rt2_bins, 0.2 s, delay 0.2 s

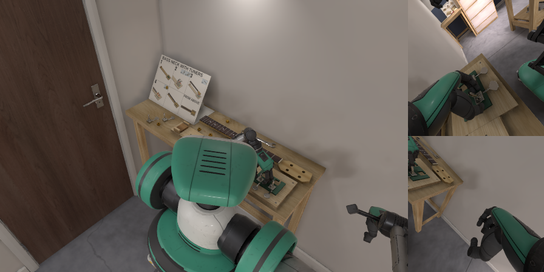R 391 -377 1068, 0 0 -100, 98 22 0, 18, tips 17 24 106, 17 70 108, 7 43 74, -10 41 66, -21 39 59. L 484 67 899, -4 0 -100, 5 100 0, 32, tips 16 -24 124, 24 -71 125, 6 -71 124, -10 -42 58, -22 -41 52. Base. Camera -319 -311 1890, 56 51 -65, 67 -74 0

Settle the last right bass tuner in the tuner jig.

0 128 128 128 128 128 128 207 128 128 128 128 128 128 128 128 128 128 128 128 128 128 128 128 128 144 128 128 128 131 128 126 128 128 127 128 128 127 128 128 128 128 128 128 128 128 128 128
